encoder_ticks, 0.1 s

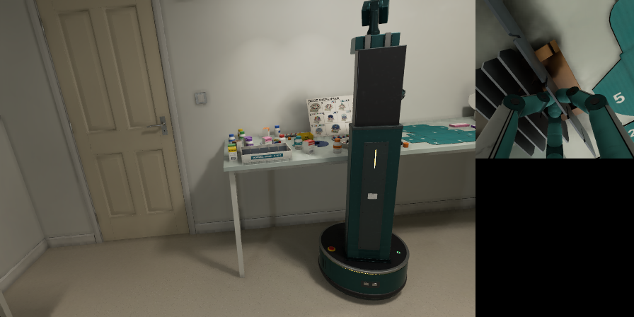R joints 34 48 53 37 -86 111, 585 -263 894, 0 0 -100, -80 -60 0, 0, tips 0 -6 150, 9 5 151, -6 3 151. Torso joints 677. Base. Camera -1630 377 1396, 92 22 -31, 20 -98 -9
2437,2597,2646,2473,1066,3316,0,0,-6,150,9,5,151,-6,3,151,677,0,0,2048

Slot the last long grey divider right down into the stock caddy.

2437,2600,2692,2475,1028,3346,31,0,17,134,-23,-14,123,24,-14,123,678,0,0,2048
